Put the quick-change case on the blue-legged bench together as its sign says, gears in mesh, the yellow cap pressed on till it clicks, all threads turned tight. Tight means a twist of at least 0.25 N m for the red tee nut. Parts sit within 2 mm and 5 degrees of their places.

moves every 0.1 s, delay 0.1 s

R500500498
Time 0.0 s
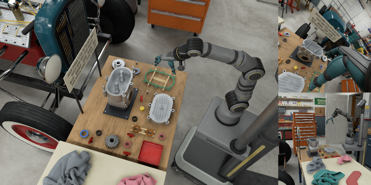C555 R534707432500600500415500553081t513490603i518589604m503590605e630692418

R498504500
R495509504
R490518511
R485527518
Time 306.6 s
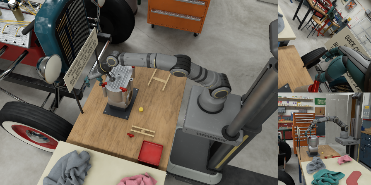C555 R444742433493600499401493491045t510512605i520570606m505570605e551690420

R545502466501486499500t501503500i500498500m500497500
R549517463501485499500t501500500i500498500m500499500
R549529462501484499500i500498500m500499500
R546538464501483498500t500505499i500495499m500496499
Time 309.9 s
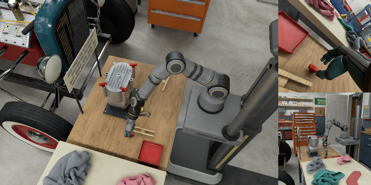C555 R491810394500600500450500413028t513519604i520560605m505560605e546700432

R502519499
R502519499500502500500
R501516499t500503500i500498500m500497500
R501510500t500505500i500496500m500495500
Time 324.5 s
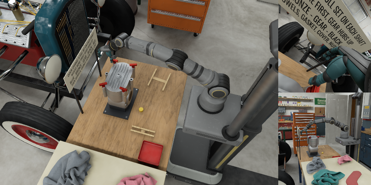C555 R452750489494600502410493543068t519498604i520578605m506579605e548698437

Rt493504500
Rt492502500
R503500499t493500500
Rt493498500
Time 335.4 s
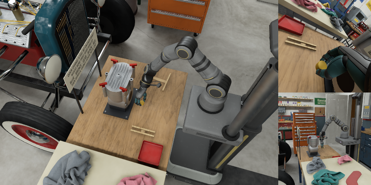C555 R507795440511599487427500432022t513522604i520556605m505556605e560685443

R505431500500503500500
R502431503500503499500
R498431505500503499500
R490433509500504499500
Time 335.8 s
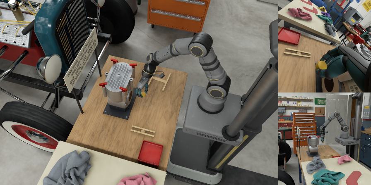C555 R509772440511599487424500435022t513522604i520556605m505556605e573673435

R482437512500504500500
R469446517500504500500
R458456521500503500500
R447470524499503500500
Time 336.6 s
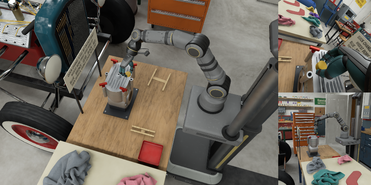C555 R485742453511598486419501441022t513522604i520556605m505556605e566677437

R474511508
R486509503500501501500
hold
hold
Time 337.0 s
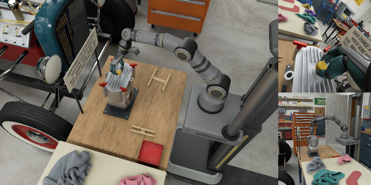C555 R474745457510598485418500443022t512521604i520556605m505556605e557687441

hold
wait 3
R502501498
hold
hold
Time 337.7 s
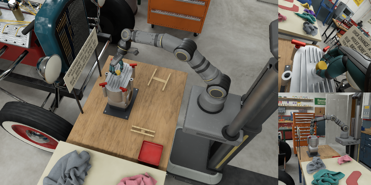C555 R473745457510598485418500443022t512521604i520556605m505556605e557687442

R502500498
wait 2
R503501499502500501500
R504502499504500502500
R504503499505500502500
R504503499505500502500
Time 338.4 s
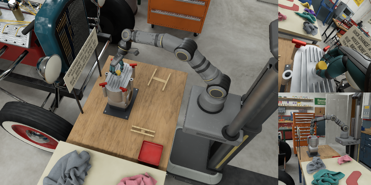C555 R473746457508599488418500443022t512521604i520556605m505556605e558685441

hold
R502502498502500501500
R501505498
R501508498
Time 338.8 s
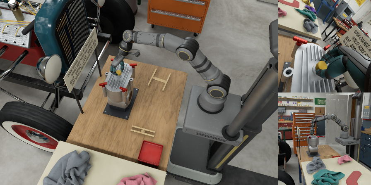C555 R474746457507599491418501443022t512521604i520556605m505556605e559684440

R501510498
R502510498
R502507498
hold
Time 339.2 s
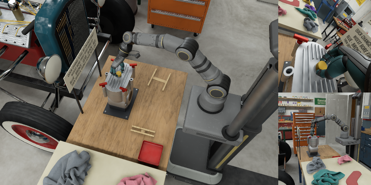C555 R474749457507599492418501443022t512521604i520556605m505556605e559685440

hold
hold
Rt501516496i499492498m500492498
Rt500505499i499497499m500497499
Rt500499500i500501500m500501500
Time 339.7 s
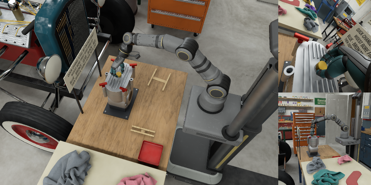C555 R474750457507599492418501443022t512521604i520556605m505557605e559685440

Rt500499500i500501500
Rt500498500i500502500m500502500
R501501498t500498500i500502500m500502500
Rt501496500i500504500m500504500
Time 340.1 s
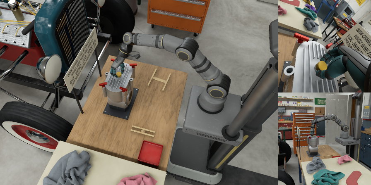C555 R474750457507599492418501443027t511519605i520558605m505559606e559685440

hold
hold
Rt500499500
R502499499t500499500i500502500m501501500
R502494499t500495500i500506500m501505500
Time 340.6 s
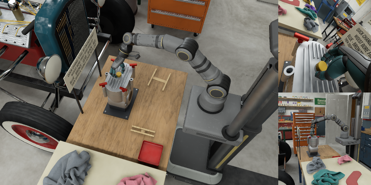C555 R474750457507599492418501443034t512516605i520562605m505563606e558685440

R501489498
R500486497501500501500
R497486495502500503500
R493490492503500505500
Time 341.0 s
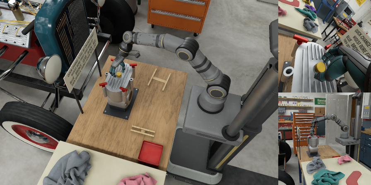C555 R474748457507599492417501444043t512512605i520567605m506567606e559685440

R489494489504500507500t501500500
R488498488504500508500
R490500489504500507500
R494500492502500505500
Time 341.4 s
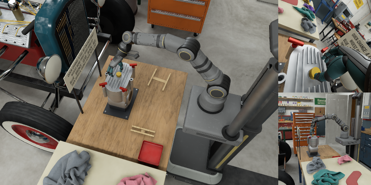C555 R470745454499600496418497443044t513511605i520568605m506568606e560683438

R498501495
R500506497
R501511498
R501515499e492509502
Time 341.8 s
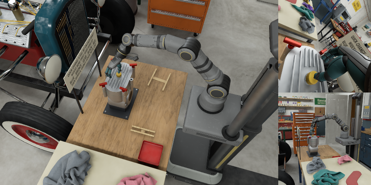C555 R468745453496600497418495443044t513511605i520568605m506568606e560682437

R501516499
R501516498t499500500
hold
hold
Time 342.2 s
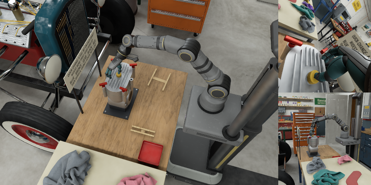C555 R468747453496600498418495443043t513512604i520568605m506568606e559683437

R501515499
hold
hold
R501508499
R501499499t500496501i500502500m500503499
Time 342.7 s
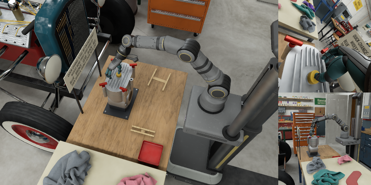C555 R468747453497600498418496443044t512512604i520568605m506568606e559683436

R501485499t501489501i500508500m500508500
R503469498t500481500i500513500m500514500
R510457496t500480498i500517499m500517500
R520456494t500486498m500515500
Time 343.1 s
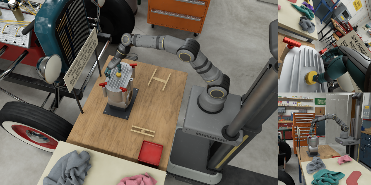C555 R468743453497600497418496443060t513502605i520575606m506575606e560682436

R535466490t500494499i500509499
R548476487
R559483484
R563486483
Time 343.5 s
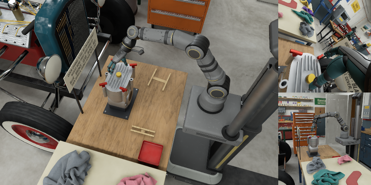C555 R477731451495600497418495443081t513489603i521589604m506589606e570674433

R560488484
R554490486
R542493489
R530495491
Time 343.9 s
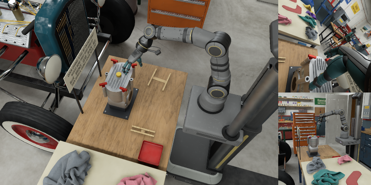C555 R497726447495600497418494444081t513490603i520589604m506589606e588665428

R517497494
hold
R503500498
hold
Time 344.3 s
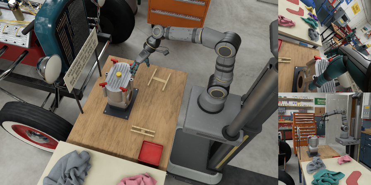C555 R505725445495600497418494443081t513490603i520589604m506589606e595664425

hold
hold
hold
hold
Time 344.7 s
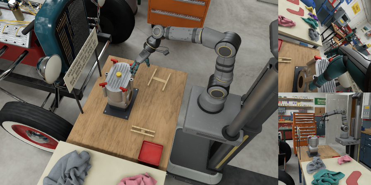C555 R505725445496600497418495443081t513490603i520589604m506589606e595664425

hold
hold
hold
hold
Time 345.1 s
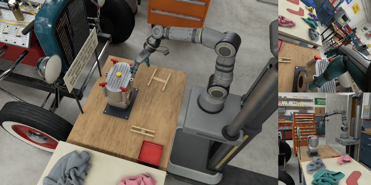C555 R505725445496600497418495443081t513490603i520589604m506589606e595664425

done
